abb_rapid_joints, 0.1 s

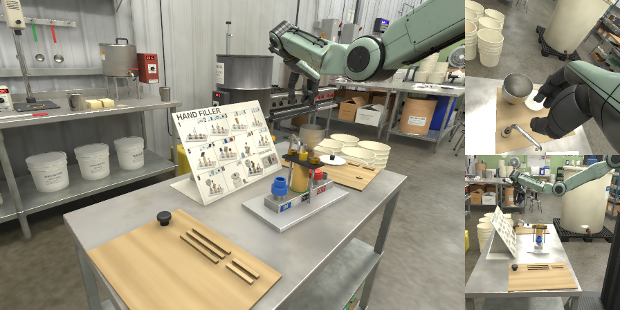R joints 10 52 56 -39 -105 96, 752 -254 278, 15 -6 -99, -41 -91 0, 30, tips 20 32 149, 31 80 150, 8 81 150, -13 48 80. Torso joints 789. Base. Camera 121 613 437, 71 -60 -36, -64 -77 3
MoveAbsJ [10.0,52.1,55.7,-39.4,-104.9,95.7], vmax, fine, tool0;
g_MoveTo 29.8;
Set_thumb [19.6,31.6,148.9];
Set_index [30.8,80.4,149.8];
Set_middle [8.1,80.6,149.8];
Set_ring [-13.4,48.4,80.1];
Set_torso [788.9];
Set_base [0.0,0.0,0.0];

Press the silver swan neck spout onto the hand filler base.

MoveAbsJ [9.5,55.2,49.5,-39.8,-107.5,104.4], vmax, fine, tool0;
g_MoveTo 29.3;
Set_thumb [19.6,31.8,148.9];
Set_index [30.8,80.4,150.3];
Set_middle [8.1,80.1,150.0];
Set_ring [-13.4,47.7,79.6];
